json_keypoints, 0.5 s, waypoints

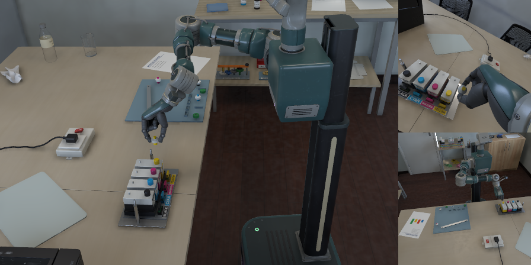R 508 78 911, 2 26 -96, 99 -13 -1, 10, tips 16 29 124, 15 63 125, 7 45 63, -10 43 56, -22 42 51. Base. Camera 355 1289 1768, 0 -82 -57, -100 3 -5
{"arm": {"points": [505.3, 46.3, 1027.1, 493.1, 80.0, 911.6, 523.1, 76.0, 911.2], "thumb": [15.8, 28.8, 124.0], "index": [15.4, 63.1, 125.2], "middle": [6.9, 45.1, 62.7], "ring": [-10.5, 43.4, 56.2], "little": [-22.0, 42.1, 50.7]}, "base": [0.0, 0.0, 0.000]}

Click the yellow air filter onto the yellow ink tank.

{"arm": {"points": [505.2, 46.3, 1027.2, 498.1, 79.2, 911.6, 517.9, 76.6, 911.3], "thumb": [17.2, 42.6, 120.1], "index": [17.4, 49.7, 121.1], "middle": [6.9, 45.2, 62.7], "ring": [-10.7, 43.7, 56.1], "little": [-21.6, 42.1, 50.6]}, "base": [18.7, 9.3, 0.006]}
